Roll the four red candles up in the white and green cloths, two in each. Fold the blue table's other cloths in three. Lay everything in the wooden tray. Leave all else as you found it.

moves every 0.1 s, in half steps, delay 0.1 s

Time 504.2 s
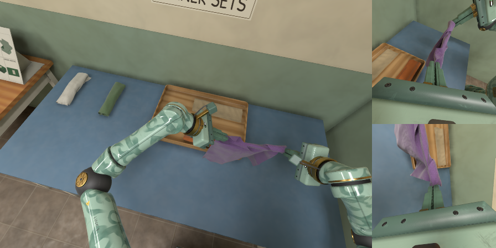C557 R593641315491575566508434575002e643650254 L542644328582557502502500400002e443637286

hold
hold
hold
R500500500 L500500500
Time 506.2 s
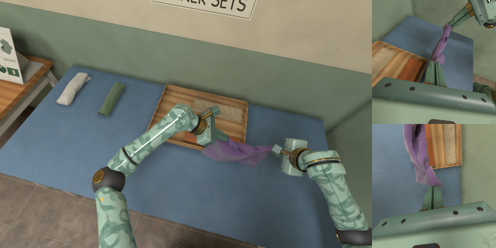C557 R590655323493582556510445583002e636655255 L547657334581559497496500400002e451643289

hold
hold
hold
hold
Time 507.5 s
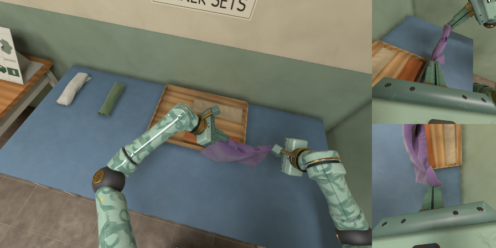C557 R590655323493582556510445583002e636655255 L547657334581559497496500400002e451643289

R500514490496500501500 L498514491504502502500
R498522487494502499500 L498522487504504502500
R496526481492502499500 L496526481506506501500
R495524476490502500500 L495526476507506502500
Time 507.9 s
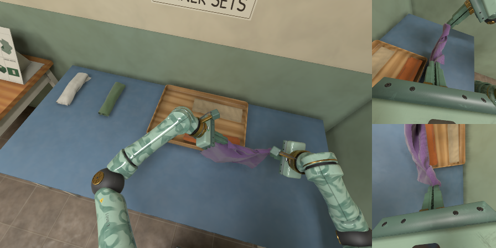C557 R590659321493584553511448584002e637656255 L547661332580560496494502400002e450644288

R495520474491502502500 L494522472508506504500
R495518469493500500500 L493518470509508506500e483500490
R492516466492500499500 L494516468508510504500e483498490
R492514466492502499500 L492516466508510504500
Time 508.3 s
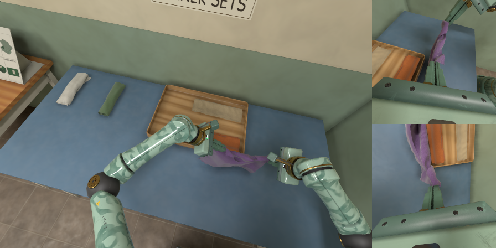C557 R589664314494588547512454588002e639656253 L545666325578562496487509401002e446646285

R494514468492502499500 L492518466509510506500
R494516468490500500500 L494518468509510506500
R493518470491500502500 L495518469508508504500
R494520472493502500500 L494520472508508501500
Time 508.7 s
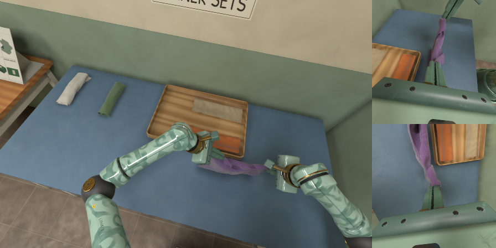C557 R587668307494591542512459591002e642655252 L543670318576565495480515403002e442647283

R494520472492502499500e504506495 L494522472508510501500
R494520472492500499500e504508495 L493524473510510503500
R493524473493500500500 L494524472508510504500
R495526474493502500500 L495524474508510504500
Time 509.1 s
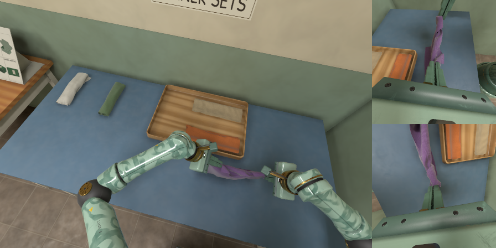C557 R586673302495593536513464593002e643657250 L542675313574567494473521406002e440650280

R495524474492502499500 L495526474510508503500
R495524474492502499500 L494526475510508503500
R494526475492500499500 L494526475508510501500
R494526475492500499500 L494526475508510501500
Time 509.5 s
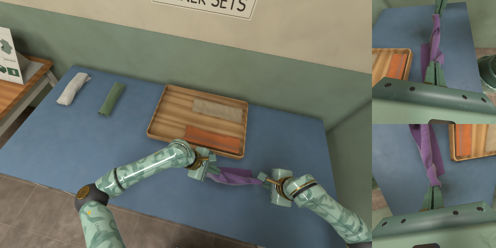C557 R585678296496595531514470594002e644658249 L541681307573568493467526410002e438652277

R494526475493502500500 L494528475510510503500
R495526474493502500500 L494528475508508504500
R497526475492500499500 L495526476508508504500
R497526475492500499500e498514491 L495526476508508504500
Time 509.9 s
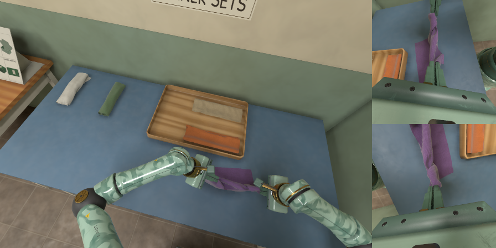C557 R584684291497597525515475596002e644660247 L540687302571570493460531414002e436654275

R495526474493502500500e497516490 L494524475508510501500
R495526474494502499500e498514491 L494524472508508501500
R495526474493502498500e498510491 L495524474507508502500
R494524475492502499500 L494526475505508504500
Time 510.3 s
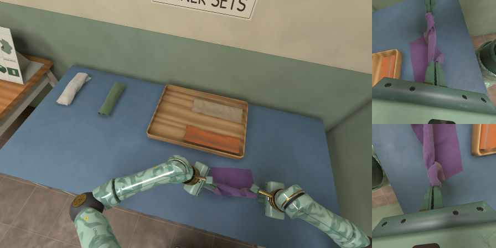C557 R583690285498598520516480597002e644663245 L538692296569572493455535418002e434656272

R494526475493502500500 L492524476506508501500
R495526474493502500500 L494524475506508501500
R497526475493502500500 L495524476507508502500
R495526474492502499500 L494524475507508502500
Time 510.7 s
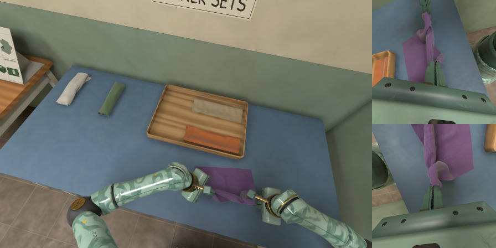C557 R582696280498599515517486597002e644665243 L537698291568573492449538423002e433658269

R495526474493502498500 L494524475507508502500
R494526475494502499500 L494524475507508502500
R494526475493502500500 L495524476507508502500
R495526474493502500500 L495524476506508501500
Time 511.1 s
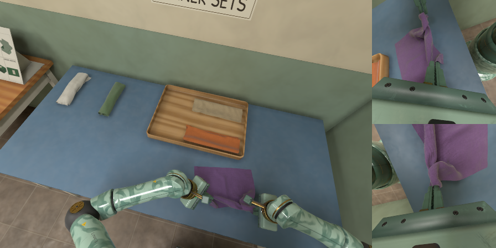C557 R581702275499600510519491598002e644668241 L536703286566574491444541428002e432659266

R497526475492502499500e495520486 L494524475506508501500
R495528474492502499500 L494524475507508502500
R494528475494502499500 L494524475507508502500
R497528475494502499500 L494524475507508502500
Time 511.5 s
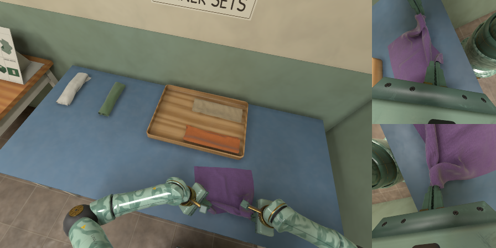C557 R580708269500600504520496598002e642672238 L534708281565575491440544433002e430661263

R495526476493502500500 L495524476507508502500
R496520481494502499500 L496520481504506502500
R497514485496502498500 L498512487503504500500
R498508491497500500500 L497506492
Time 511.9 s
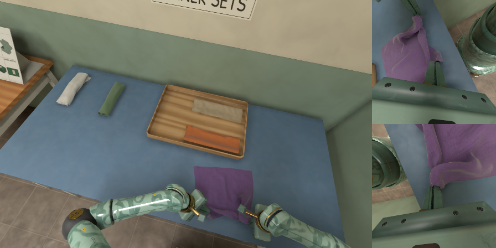C557 R579712265501600500522500598002e642674236 L533712277564576490436545438002e430662261

hold
hold
hold
R500500500500500500510 L502500499500502500510
R500500500500500500507 L502500499500502500507
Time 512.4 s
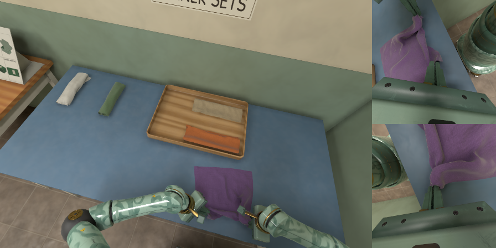C557 R579713265500600500521500598004e642674235 L533713276564576490436546438002e430662261

hold
L500498500
R502498499500500500509 L500498500500498500508
hold
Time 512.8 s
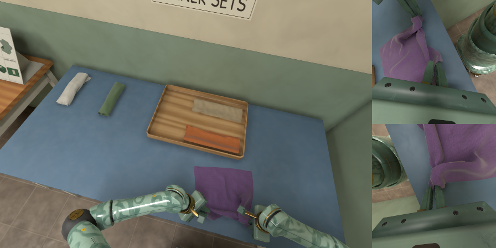C557 R579713265500600500521500598008e642674235 L533713276564576490436545438007e430662261

hold
hold
R499500498500500500509 L500500500500500500508
hold
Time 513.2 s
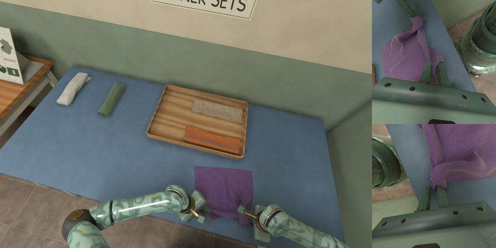C557 R579713265500600500521500598026e642674235 L533713276564576490436545438023e430662261

hold
R500498500
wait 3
R500486500 L490486500500500503503
R497472500502500499504 L482474499498498504505
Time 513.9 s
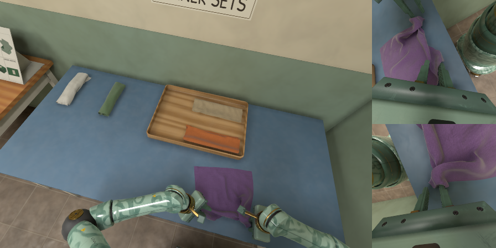C557 R579712265500600500522500598026e642673236 L533712277563577490436545438026e429662261

R497460500 L476464501496494505500
R497458500501500502500 L474464502496490508500
R498468501 L479472505493482510500
R498482504498498501500 L486484505488474511500
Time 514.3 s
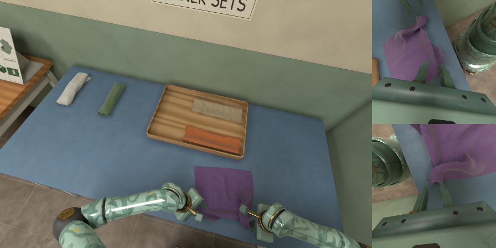C557 R578704265500600501522499598030e644667241 L528705277559580493439539431028e426656262

R499488508e495498506 L490490510487470512500
R501490512500496500500e496500505 L491492512487468512500
R502492516e498496507 L495494514487468512500
R501492519500496500500 L496494515487468512503
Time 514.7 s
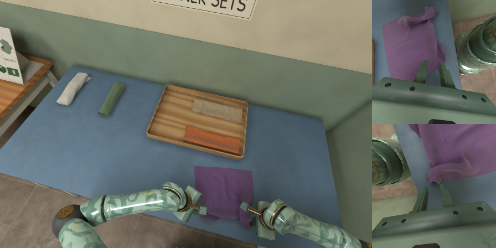C557 R579702267500600500519500598030e643667242 L526703280554584497452528417028e426655263

R504492522 L496496518487468512500
R505494524500498500500 L496496518488468511500
R505494526500496500500 L497496520488468511500
R503494528500496500503 L498496521488468514500
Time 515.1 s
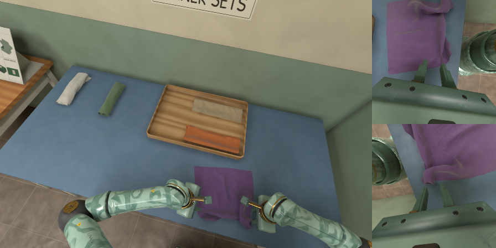C557 R579701273500600500517500599030e642665245 L525702284545589502474515405031e430655268

R502496530 L499498523488468514500
R504498532502498499500 L499498523487468512500
R505498531502496499500e488506504 L499498523487468512500
R504498532500496500500 L498500524488470514500
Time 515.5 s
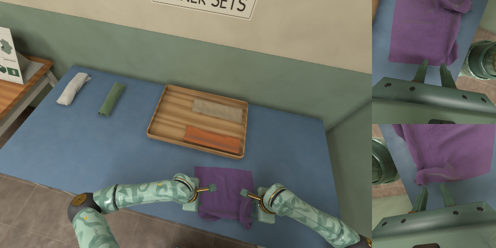C557 R580700280500600500515500599033e640665246 L525702289535594503497504400031e435655273

R502502533500496500500 L499502526492480516500
R504506536500494500500 L499506526495492521500
R504514542500494500500 L498514531498502524500
R503522548500494500500 L500522537499508526500
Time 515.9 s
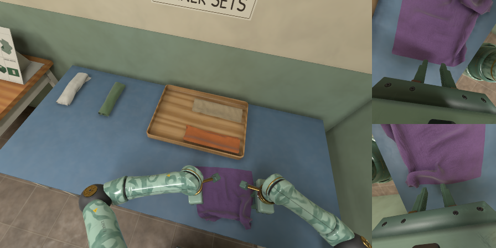C557 R581702288500600500511500599033e637666248 L525704295521598501505500400031e443654280

R502530550502492499500e462528498 L499528543499512526500
R502534550502492499500e456532498 L500530544501512524500
R502528543500494500500 L502526536501510522500
R502520533501496502500 L502520526502506516500
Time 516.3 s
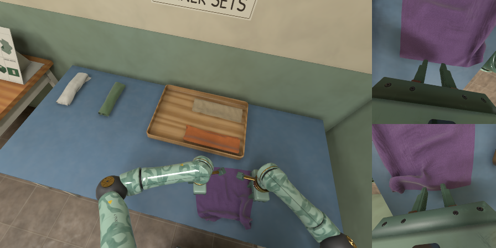C557 R582708299500600499506501600033e628671248 L525710304503600500496500400031e453654286

R500510517503498500500 L501508514
L500502503500502503500
L499500498500500500500
R500500500
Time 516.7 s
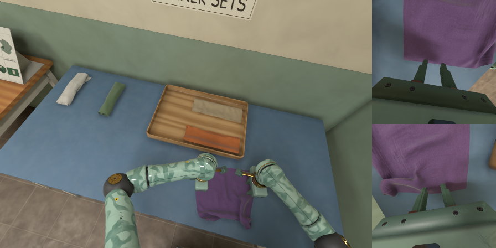C557 R582709302500600500505500600033e627672248 L525712306499600500495500400031e456654287

hold
hold
R503502498 L499502498
R506506498500502500500 L500508497500498500500
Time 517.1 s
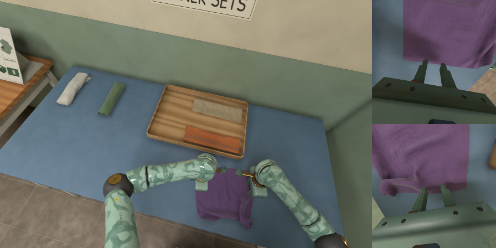C557 R582710302500600500505500600033e627672248 L525712306500600500495500400031e455654287

R510512497500504500500 L500512497500496500500
R513518498500504500500 L500516497500496500500
R515520497500504500500 L501518494500494500500
R515518497500504500500 L501518494500494500500
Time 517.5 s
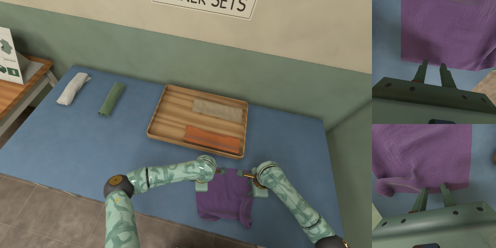C557 R584713301500600500507500600033e627673247 L525715305500600500498500400031e456655286

R512514499500504500500 L500514497
R509510498 L500510497500498500500
R504504499500502500500
hold
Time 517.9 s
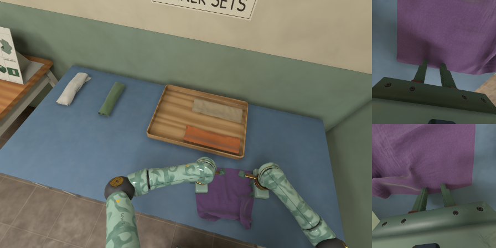C557 R586716301500600500510500600033e628675244 L525718305499600500501500400031e456657285

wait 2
R499500498 L500500500
R499502498 L500502500
R500506500 L500504500
R500506500 L499506498
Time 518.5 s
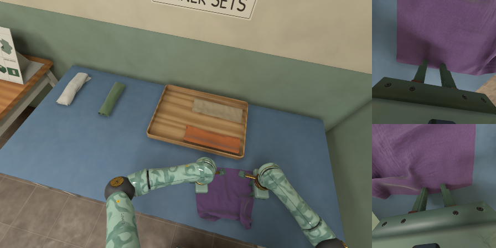C557 R586716301500600500510500600033e628675244 L525718305500600500501500400031e456657285

R500506497 L500506497
R500504497 L500504497
R502506499 L500504500
L500504500
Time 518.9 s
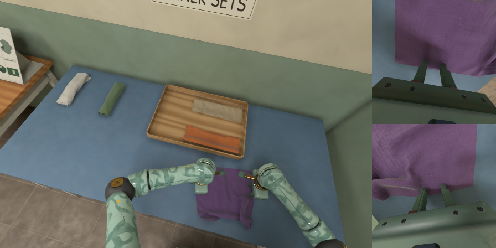C557 R586717301500600501510499600033e628676244 L525719305500600500500500400031e456658285

R502506499499500498496 L500506500500500500496
hold
R500506500500500500497 L500504500
hold
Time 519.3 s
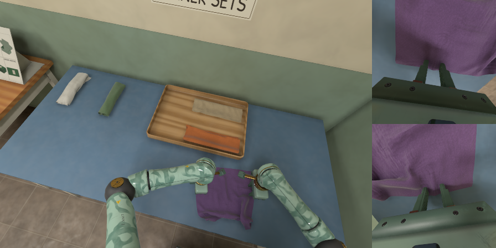C557 R586717301500600501510499600027e628676244 L525719305500600500500500400028e456658285

R500504497498500501496 L500504500502500499494
hold
R500504500500500500497
hold
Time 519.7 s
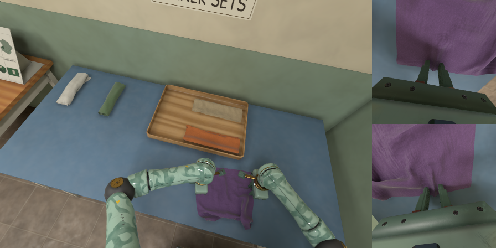C557 R586717301500600501510499600020e628676244 L525719305500600500500500400022e456658285

R502506499499500498496 L500504500500500500494
hold
hold
R502504499
R502504499500500500496 L498504501500500500495
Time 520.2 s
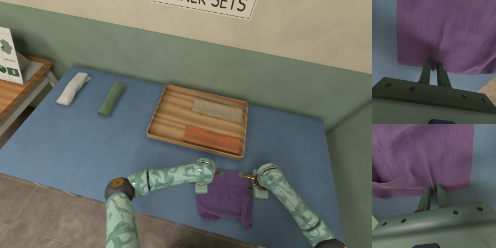C557 R586717301500600500510500600016e628675244 L525719305500600500500500400016e456658285

hold
R500506500498500501497
hold
hold
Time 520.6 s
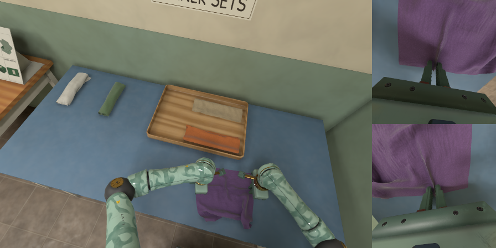C557 R586717301500600500510500600009e628675244 L525719305500600500500500400011e456658285

R500504497
hold
hold
R500506500500500500505
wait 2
